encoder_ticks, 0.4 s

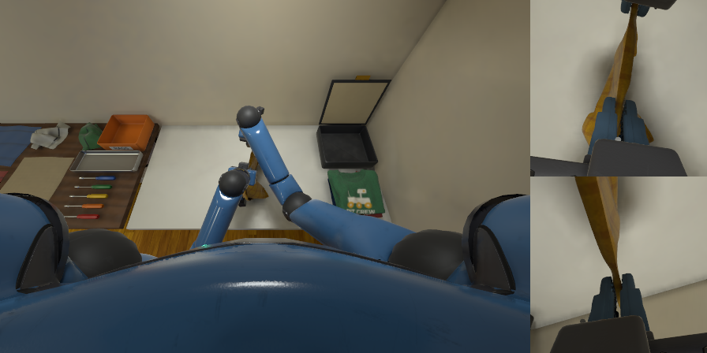R joints -32 30 91 -10 -107 -142, 570 47 174, 29 -2 -96, 17 98 3, 9. L joints -30 -10 136 -13 -90 15, 436 71 169, 61 -9 -79, -17 -99 -2, 9. Torso joints 670. Base. Head 0 63. Camera 94 0 796, 45 0 -89, 0 -100 0
1682,2385,3086,1929,832,433,9,1711,1935,3592,1901,1025,2221,9,670,0,0,2048,2050,2764

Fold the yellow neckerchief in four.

1661,2406,2971,1960,892,424,5,1748,1909,3544,1919,1060,2252,5,670,0,0,2048,2050,2764
